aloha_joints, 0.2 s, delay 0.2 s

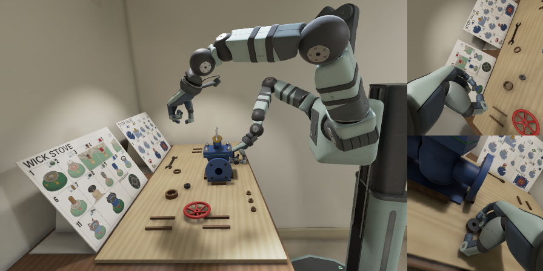R joints 124 32 37 129 24 31 -5, 457 -94 13, -1 35 -94, 100 1 0, 23, tips 13 14 90, 13 64 92, 5 37 62, -8 34 55. L joints 158 35 29 86 44 -33 -49, 557 293 298, -1 0 -100, -98 20 1, 11, tips 14 -22 91, 14 -57 92, 5 -36 62, -8 -34 55. Torso joints 673. Base. Camera 284 876 417, 32 -92 -24, -95 -31 -6
[2.761, 0.603, 0.510, 1.494, 0.777, -0.583, -0.852, 0.14, 0.014, -0.022, 0.091, 0.014, -0.057, 0.092, 0.005, -0.036, 0.062, -0.008, -0.034, 0.055, 2.160, 0.557, 0.641, 2.247, 0.418, 0.549, -0.088, 0.29, 0.013, 0.014, 0.090, 0.013, 0.064, 0.092, 0.005, 0.037, 0.062, -0.008, 0.034, 0.055, 0.673, 0.000, 0.000, 0.000]

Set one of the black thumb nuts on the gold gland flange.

[2.761, 0.603, 0.510, 1.494, 0.777, -0.583, -0.852, 0.14, 0.014, -0.022, 0.091, 0.014, -0.056, 0.091, 0.005, -0.036, 0.062, -0.008, -0.034, 0.055, 2.162, 0.555, 0.642, 2.247, 0.419, 0.548, -0.085, 0.21, 0.014, 0.019, 0.090, 0.014, 0.059, 0.092, 0.005, 0.037, 0.063, -0.008, 0.034, 0.055, 0.673, 0.000, 0.000, 0.000]
